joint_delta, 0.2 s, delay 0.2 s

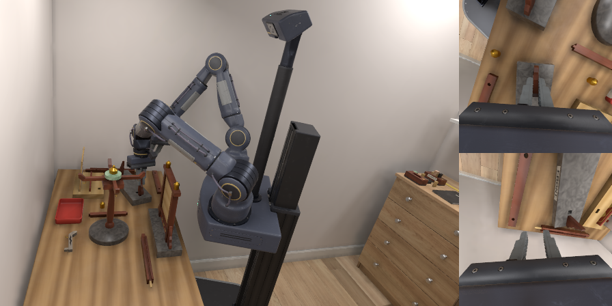R joints 6 27 -6 120 -56 20 85, 447 -283 143, 29 -6 -96, 71 68 17, 28. L joints -20 72 26 77 -48 68 17, 443 -82 96, -11 13 -99, 75 66 1, 9. Torso joints 570. Base. Camera 169 1124 817, -6 -92 -39, -98 -2 20

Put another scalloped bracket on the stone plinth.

L500511495496496491501491 B500500500
